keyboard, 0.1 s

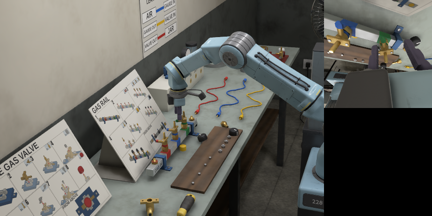R 27 818 1818, 0 100 1, -15 -1 99, 53. Base. Camera 925, -2 39 92, 100 5 0

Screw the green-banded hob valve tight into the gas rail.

> d6 f7 s1 e1
